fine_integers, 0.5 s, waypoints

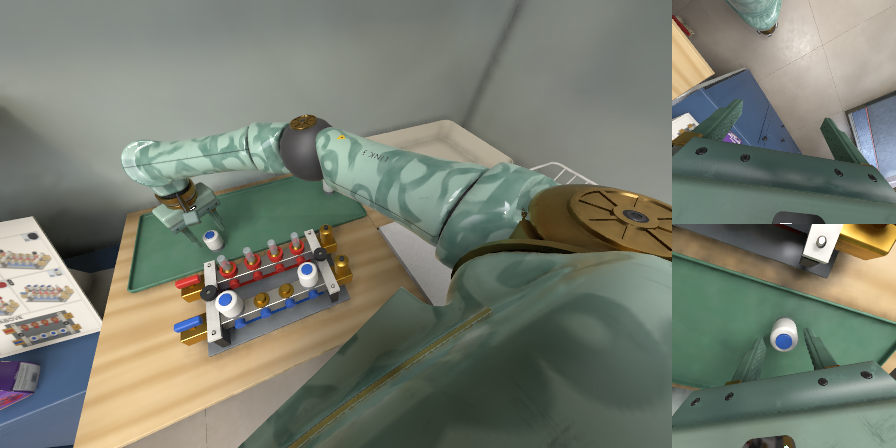R 578 -47 960, -1 -3 -100, -18 98 -3, 54. L 204 463 1123, 0 1 -100, -50 87 0, 110. Base. Head -42 50. Camera 110 -51 1408, 48 -43 -77, -67 -74 0
57754,-4709,95964,2840,-31180,419,5397,20429,46310,112267,-8126,30278,87,11000,0,0,0,-7319,8718

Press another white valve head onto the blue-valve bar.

57729,-4749,93763,2857,-31239,335,5397,20430,46288,112279,-8125,30276,88,11000,5,-4,0,-7312,8715
